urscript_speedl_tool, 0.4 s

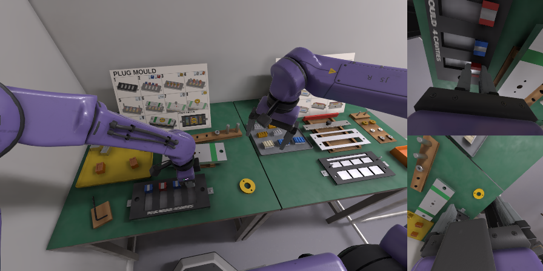R 189 375 328, 0 100 0, 86 0 -51, 94. L -49 545 272, 9 100 1, -16 0 99, 21. Base. Camera 596, 0 74 67, 100 0 0

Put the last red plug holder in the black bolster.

speedl(in_tool([0.000, 0.000, 0.000, 0.00, 0.00, 0.00]), a=5) # right
rq_move(0) # right
speedl(in_tool([0.002, 0.002, 0.010, 0.00, 0.00, 0.00]), a=5) # left
rq_move(254) # left
set_base([0.000, 0.000, 0.000])
